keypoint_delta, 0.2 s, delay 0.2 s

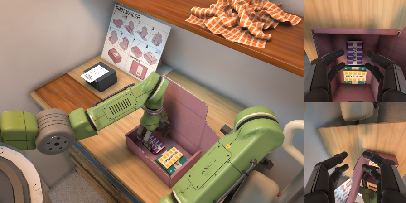R 225 589 388, 9 89 44, -68 37 -63, 36, tips 18 -26 147, 18 26 146, -18 26 147, -18 -26 147. L 2 719 521, 0 100 0, 74 0 68, 53, tips 18 34 146, 18 -35 146, -18 -34 146, -18 35 147. Base. Camera 1580, 0 71 70, 100 0 0

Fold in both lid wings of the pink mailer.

R500500500503498503497502497t500500500i500500500m500500500r500500500 L493459501492501494507501507t500495500i500505500m500505500r500495500 B500500500
